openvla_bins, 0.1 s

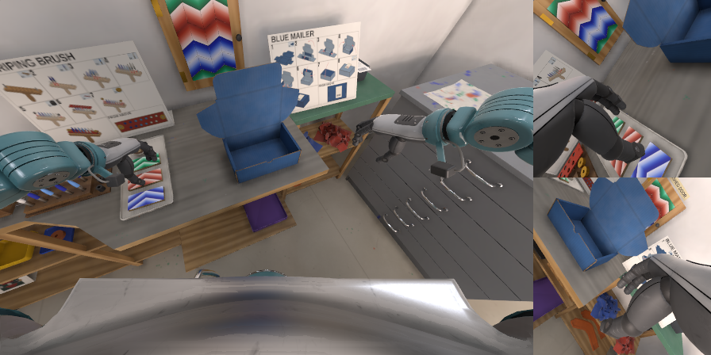R 268 -73 465, 0 38 93, -64 -71 29, 56, tips 15 11 124, 22 82 126, 4 82 125. L -331 -23 488, -2 48 88, -5 88 -48, 62, tips 15 -9 124, 21 -86 125, 5 -86 125. Base. Head 0 57. Camera 540, 0 -54 -84

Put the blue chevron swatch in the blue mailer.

128 128 128 128 128 128 149 128 128 128 128 128 128 128 128 128 120 134 131 124 118 108 167 128 128 128 128 128 128 128 128 128 128 128 128 128 128
